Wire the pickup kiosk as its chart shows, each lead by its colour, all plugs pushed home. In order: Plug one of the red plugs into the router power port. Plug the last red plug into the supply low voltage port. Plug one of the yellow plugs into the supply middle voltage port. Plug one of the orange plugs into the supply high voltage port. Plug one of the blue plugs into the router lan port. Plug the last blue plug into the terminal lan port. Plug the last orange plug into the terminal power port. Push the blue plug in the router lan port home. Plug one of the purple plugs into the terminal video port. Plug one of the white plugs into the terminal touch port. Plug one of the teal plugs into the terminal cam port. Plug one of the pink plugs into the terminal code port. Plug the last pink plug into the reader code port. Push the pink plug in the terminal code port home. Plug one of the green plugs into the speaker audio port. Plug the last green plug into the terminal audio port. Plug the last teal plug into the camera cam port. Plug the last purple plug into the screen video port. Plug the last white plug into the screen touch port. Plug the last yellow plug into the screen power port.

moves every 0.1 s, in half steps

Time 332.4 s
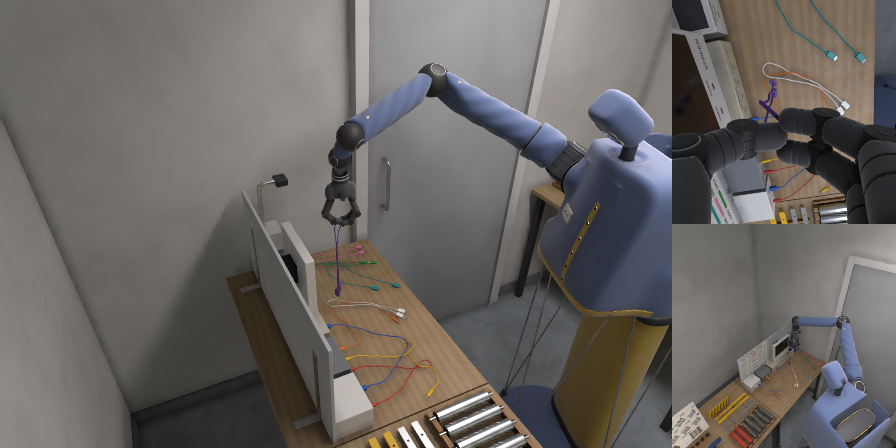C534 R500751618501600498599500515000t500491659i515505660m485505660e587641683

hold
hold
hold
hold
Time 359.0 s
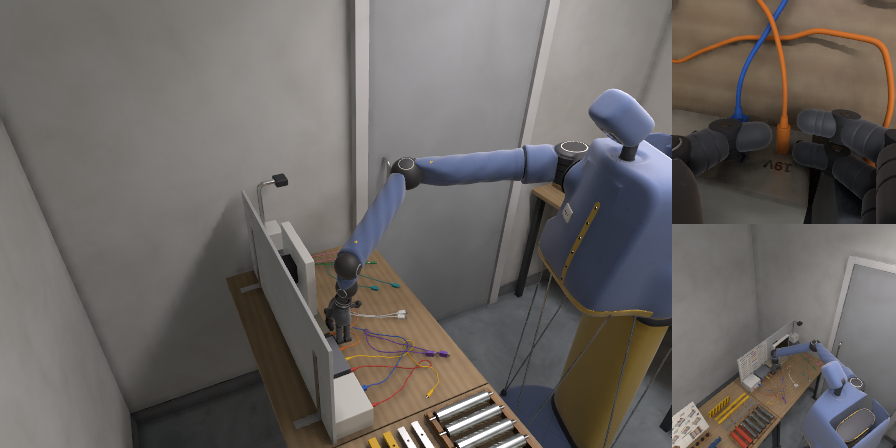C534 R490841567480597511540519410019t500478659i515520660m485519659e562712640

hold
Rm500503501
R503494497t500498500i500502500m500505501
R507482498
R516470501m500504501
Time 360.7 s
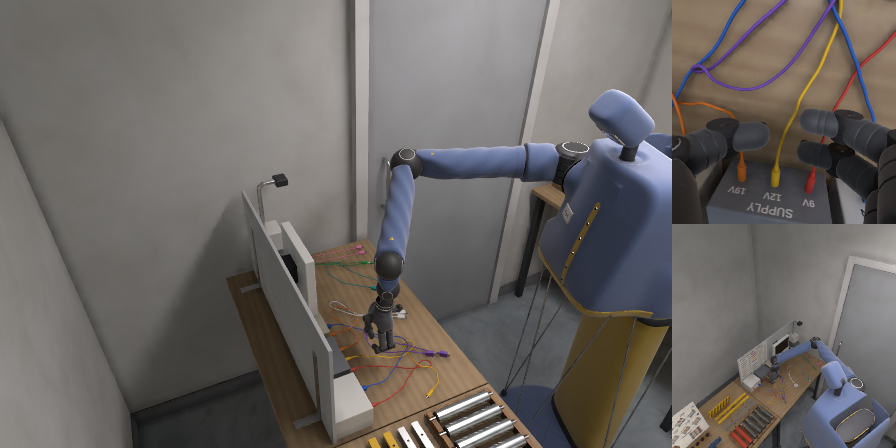C534 R527830544486599503544509410024t500476659i515522660m485523660e561703639

R543498415494498495500e498518449
R542496413493498496500e498516443
R537494412494498497500
R529498415496498496500
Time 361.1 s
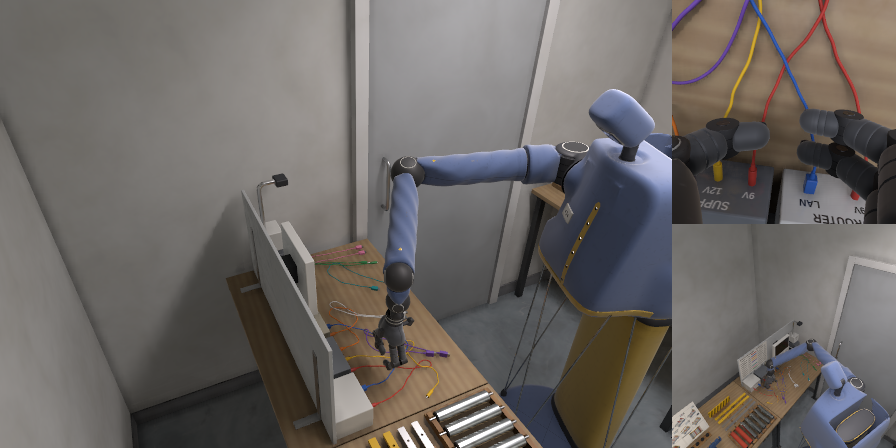C534 R536830525489599499545504411024t500476659i515522660m485523660e561706626

R494500424496498496500
R456506435496498499500
R430508449
R422512458497500500500e506512437
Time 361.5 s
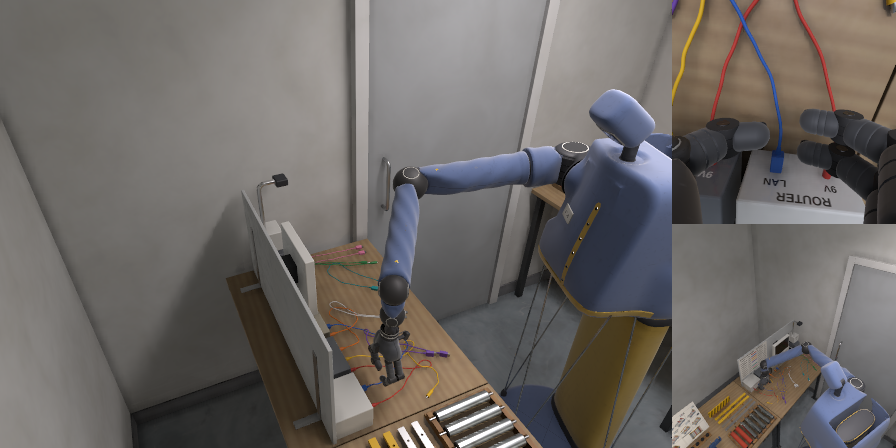C534 R529831511491600497546501411024t500476659i515522660m485523660e562709613

R431526469
R450542478
R473542488
R490530496
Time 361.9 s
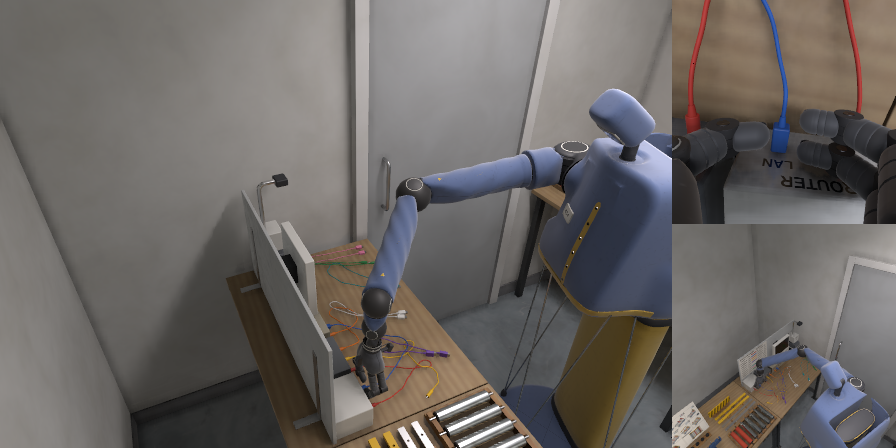C534 R517839506492600496546500411024t500476659i515522660m485523660e563713603

hold
R503502500
hold
hold
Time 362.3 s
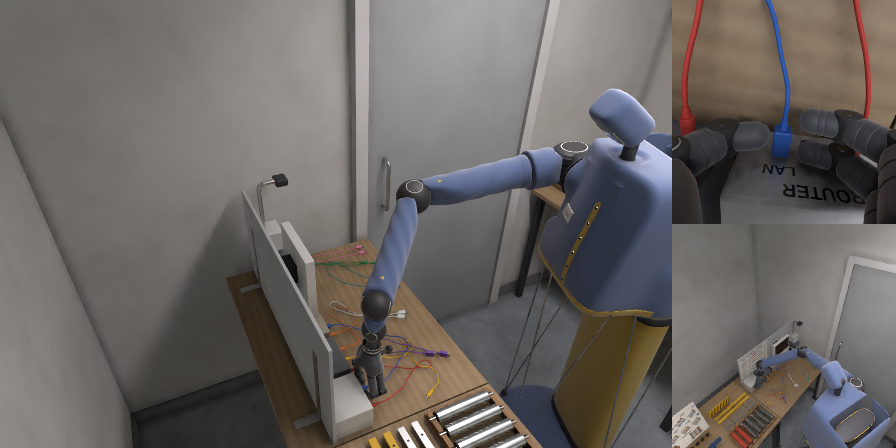C534 R517841506491600496546500411024t500476659i515522660m485523660e563715604

R501504499t500505500i500495500m500495500
R500510497500498503500
Rt500504500i500495500m500495500
Rt500499500i500495500m500494500
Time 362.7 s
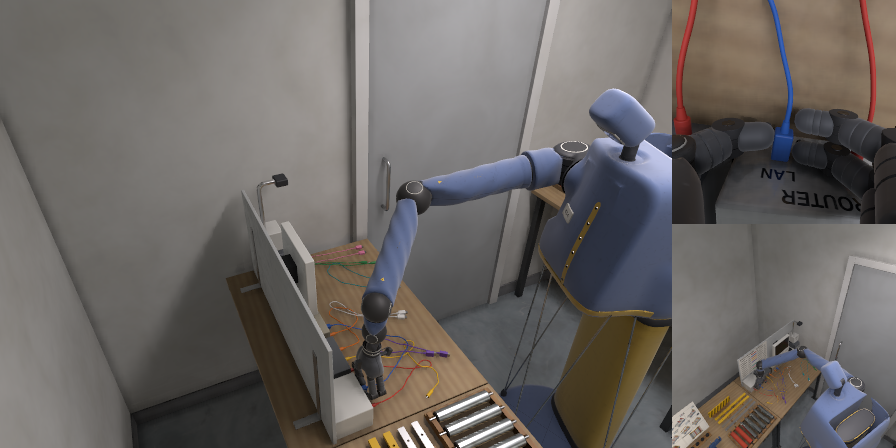C534 R517842506490599496547501412015t500481659i515518660m485518660e564716603

R503498500t500498500i500495500m500495500
Ri500495500m500494500
Ri500495500m500500499
Ri500495500
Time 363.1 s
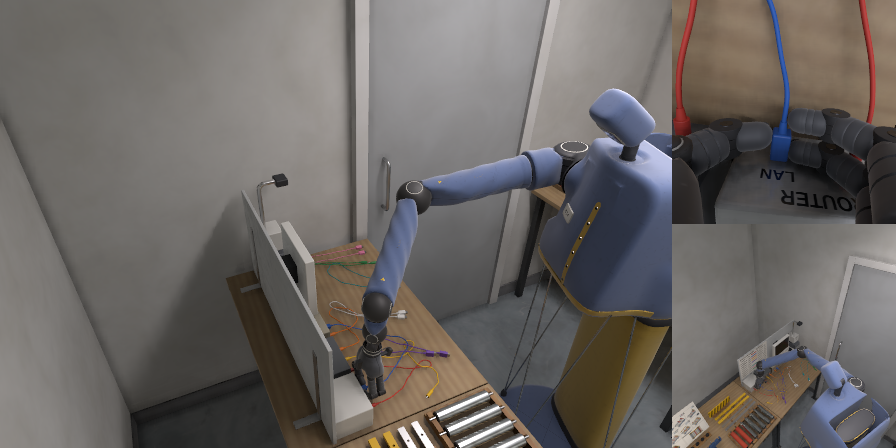C534 R517842506490599496547501412012t500479659i515512660m485514661e563716603

Ri500495500
Rt500508497i500496497m500493497
Rt500514493i500492494m500488495
Rt500519489i500487491m500484492
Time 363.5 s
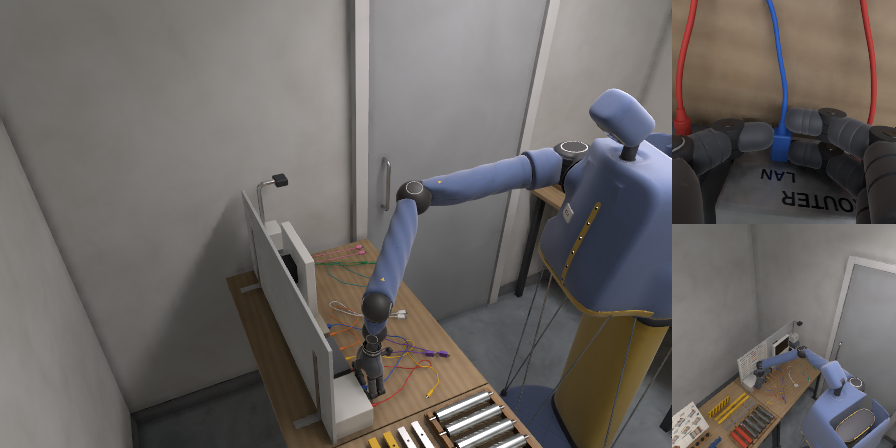C534 R517842506490599496547501412008t500481658i515510660m485513660e563716603

Rt500517490i500487492
hold
hold
R500496497
R496496496
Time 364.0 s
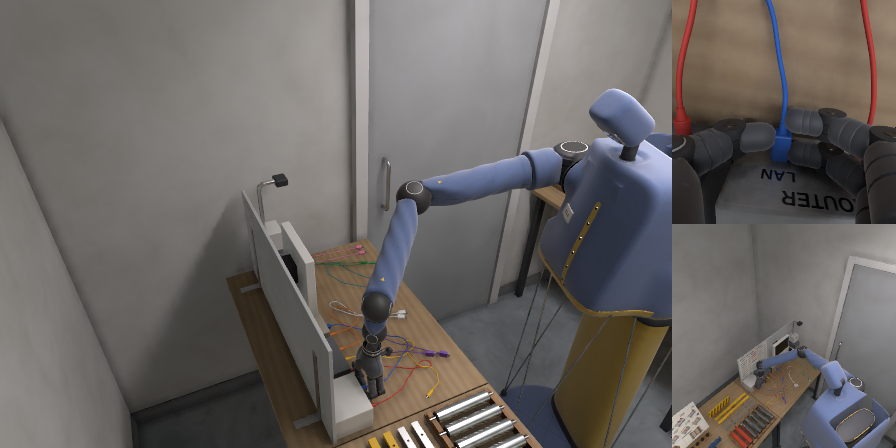C534 R517842506490599496547501412007t500482658i515510659m485513660e564716603

R493496493
R488498492
R488498492
hold
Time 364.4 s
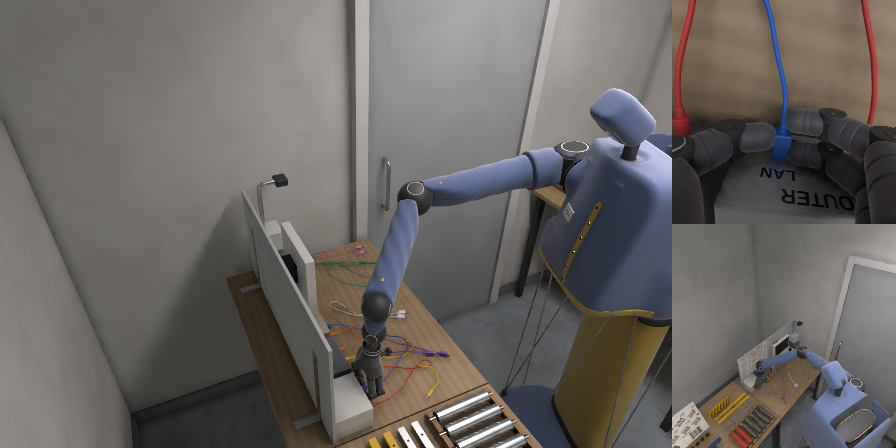C534 R516842506490599496547501412007t500482658i515510659m485513660e564716602

hold
R493496496t500515492i500489494m500487494
R497496497t500507496i500498497m500495497
R497496497t500498500i500508500m500505500
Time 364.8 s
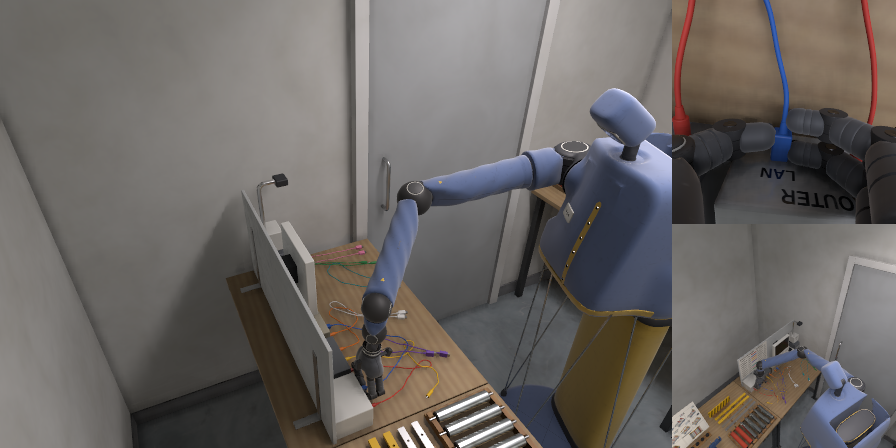C534 R516842506490599496547501411008t500482658i515511659m485514660e564716603

R497496497t500495501i500511500m500508500
Rt500494502i500511501m500508501
Rt500496501i500506501m500507501
Rt500499500m500507501
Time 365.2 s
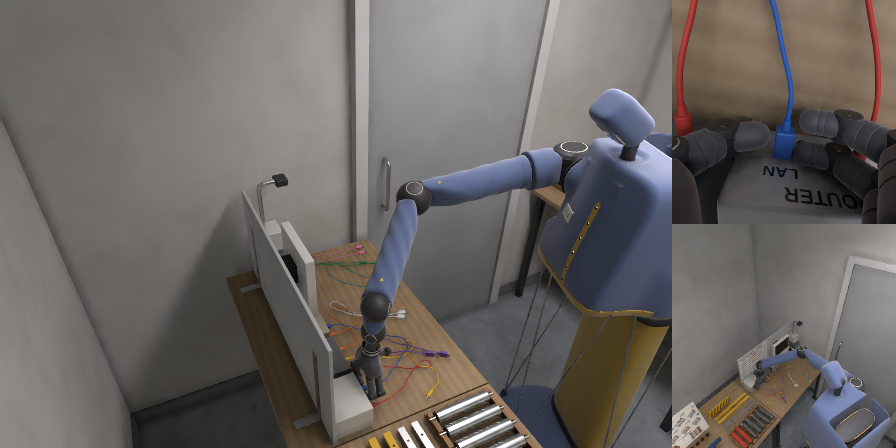C534 R516842506490599496547501412022t500476659i515522660m485520659e564716603

Rm500506501
hold
Rm500503501
hold
Rm500501501
R503494497t500497500i500503500m500505501
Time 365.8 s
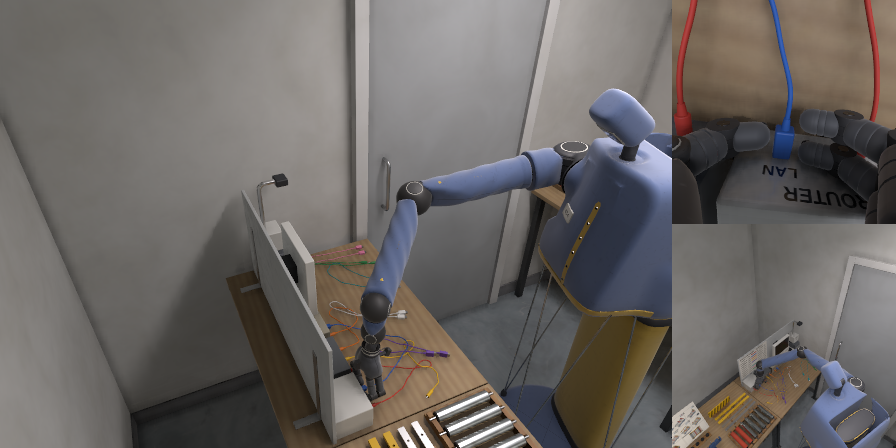C534 R516842506490599496547501412024t500477659i515522660m485524660e564716603

R510480501
R523466508
R553462525500496500500m500501500e490474543
R578464539501488499500m500498500e490474561
